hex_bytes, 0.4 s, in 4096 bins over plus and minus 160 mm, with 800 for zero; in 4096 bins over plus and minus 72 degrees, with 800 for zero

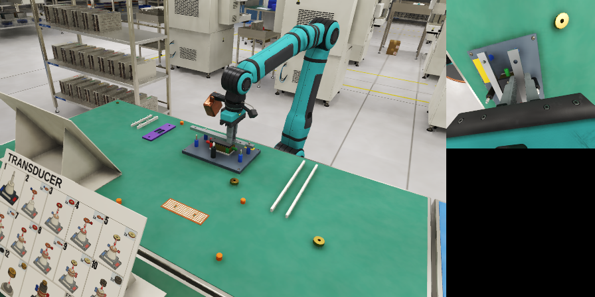R 62 560 1034, -1 100 0, -50 0 -87, 18. Camera 1460, 3 50 86, 100 -6 0

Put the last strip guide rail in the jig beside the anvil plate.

80880481E800800800FFF
